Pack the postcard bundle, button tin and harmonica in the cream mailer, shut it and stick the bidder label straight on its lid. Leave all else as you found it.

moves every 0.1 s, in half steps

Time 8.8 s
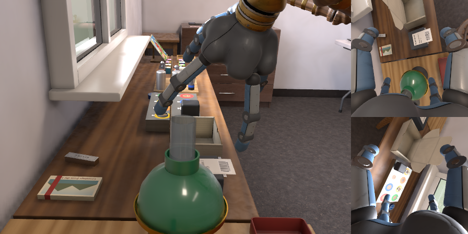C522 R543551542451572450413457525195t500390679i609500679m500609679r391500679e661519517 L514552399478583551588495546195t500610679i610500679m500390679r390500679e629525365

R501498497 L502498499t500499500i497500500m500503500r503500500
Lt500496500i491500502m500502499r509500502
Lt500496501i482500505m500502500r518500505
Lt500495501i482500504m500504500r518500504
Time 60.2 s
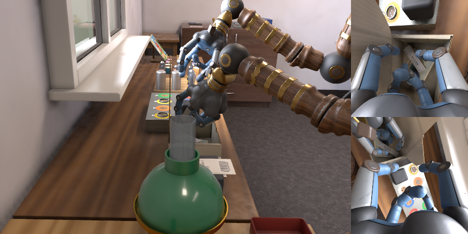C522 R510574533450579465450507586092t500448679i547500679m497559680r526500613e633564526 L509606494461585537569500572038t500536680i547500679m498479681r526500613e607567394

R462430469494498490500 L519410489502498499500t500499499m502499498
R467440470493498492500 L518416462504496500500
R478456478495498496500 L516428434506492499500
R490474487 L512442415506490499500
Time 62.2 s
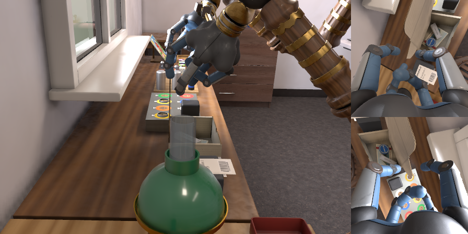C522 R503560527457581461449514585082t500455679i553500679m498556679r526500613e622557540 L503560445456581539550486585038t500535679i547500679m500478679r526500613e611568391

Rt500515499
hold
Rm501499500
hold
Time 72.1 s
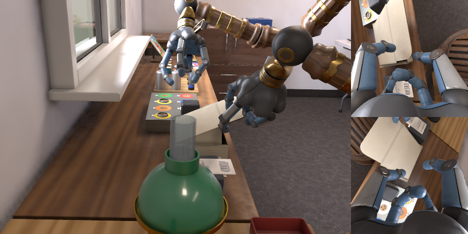C522 R506574512500579438403516520057t500473679i560500679m500550679r526500613e606547550 L542588458480582553588491546058t500527679i561499679m500450679r526500613e646563379

L489434501513502502500
L501438502510502501500
L504462500505502502500
hold
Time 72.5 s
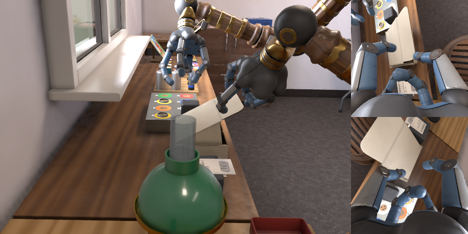C522 R506574512500579438403516521057t500473679i560500679m500550679r526500613e606547550 L541576459480578559589489545058t500527679i560500679m500450679r526500613e643564380

hold
R501498497
hold
hold
R489508472497500499500t500485500i482500500m500492500r464500551 L479484507496490497500t500507500i494500500m500506500r461500555
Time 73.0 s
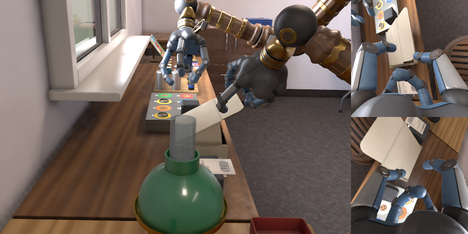C522 R505574512500579438403516521058t500472679i559500679m500549679r526500615e606547550 L540576459480578559588489545058t500528679i560500679m500450679r526500615e643564380

R472518442496500497500t500480500i488500500m500498500r437500563 L458470519492482493500i489500500m500512500r439500566
R458524425495500496500t500477500i497500500m500505500r433500551 L460468531489476492500i488500500m500513500
R451524417494500497500t500481500i510500500m500513500r448500522 L472470541490470494500t500502500i488500500m500506500
R452524410493500495500t500482500i516500500m500517500r460500507 L493472545491468496500i488500500m500506500
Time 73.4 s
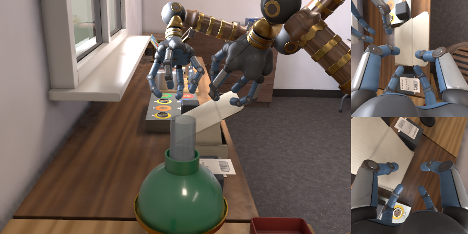C522 R496580494504575434404521519091t500444679i555500679m500555679r455500677e598545545 L532569466473584547576489563053t500534679i546500679m500462679r467500678e626567386

R455524408493500495500t500483500i518500500m500518500r469500503e444476474 L509478545493468499500i488500500
R458528409494500494500t500483500i518500500m500518500r474500501 L521484546497468502500t500498499i498500499m500505498r502500499
R461534414493500492500t500487500i514500500m500514500r483500500 L533490543497468504500t500494498i496500497m500508496r508500497
R464544424489500488500 L542498538498468505500t500501500i496500500m499500500r499500500
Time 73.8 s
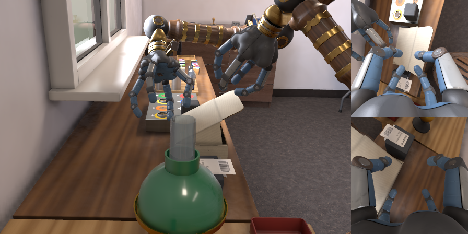C522 R487586477509572431405528517127t500426679i573500679m500573679r427500679e585539537 L536566475463585537561492579045t500532678i539500678m500468677r469500678e621567388

R470552439488500484500 L550504532501468506500m500498501
R481546479490500483500 L557512528503470505500m500496502r495500502
R493534516490500483500 L561520523504470507500
R499516523494500490500 L563532522502468508500
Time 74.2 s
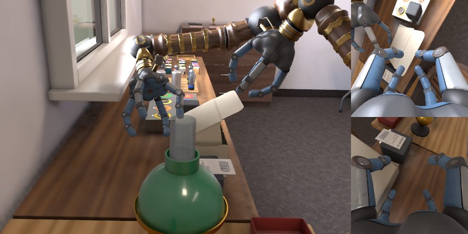C522 R483596472520563425411544512133t500423679i576500679m500576679r423500679e571530529 L549570482450582526537493593050t500535678i535500679m500466679r465500679e626567386

L557542521504468507500
L547552519504468507500
L536560519504470507500
L520556516505476504500
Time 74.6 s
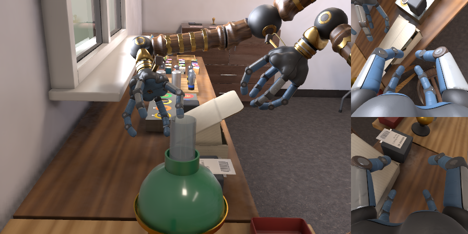C522 R483596472520563425411544512133t500423679i576500679m500576679r423500679e570529529 L558582486440579515514492599050t500535678i535500679m500465679r465500679e630567384

L507546512504482503500
L501526506503490501500
hold
hold
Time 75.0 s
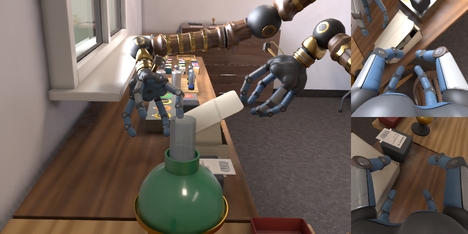C522 R483596472520563425411544512133t500423679i576500679m500576679r423500679e570529529 L558587487439578512507490599050t500535678i535500679m500465679r465500679e630567385

L503498498
hold
hold
Li493500500r492500499
Li486500495r484500503
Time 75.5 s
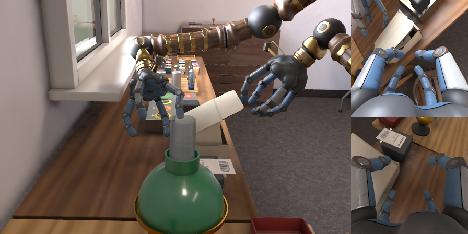C522 R483596472520563425411544512133t500423679i576500679m500576679r423500679e570529529 L558587487439578512508490599050t500535678i534500679m500465679r464500679e630567385

Li484500493r483500504
Li484500492r483500503
Li485500491r485500501
R502498499 Li486500491r487500500
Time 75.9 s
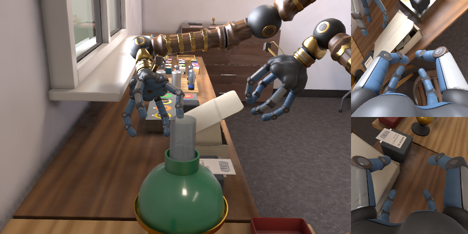C522 R483596472520563425411544512133t500423679i576500679m500576679r423500679e570529529 L558587487439578512508490599050t500535678i514500670m500465679r443500682e630567385

Li486500490r487500500
Li487500489r487500499
Li488500489r487500499
Li488500488r487500498
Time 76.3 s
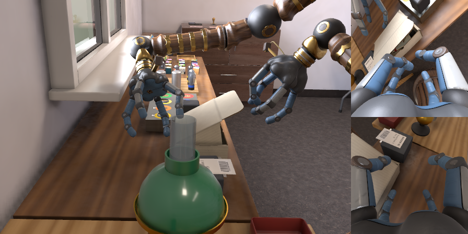C522 R483596472520563425411544512133t500423679i576500679m500576679r423500679e570529529 L558587487439578512508490599050t500535678i497500657m500465679r427500682e630567385

Li489500488r488500498
Li490500487r489500497
Li492500495r493500498
Li491500487r496500499
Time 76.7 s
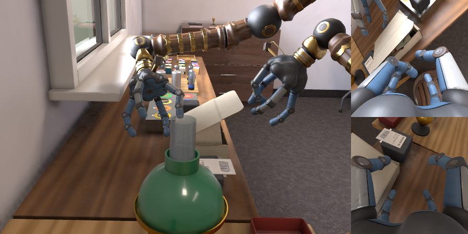C522 R483596472520563425411544512133t500423679i576500679m500576679r423500679e570529529 L558587487439578512508490599050t500535678i485500644m500465679r414500679e630567385

Li492500486
Li492500486
Li494500486
Li496500489
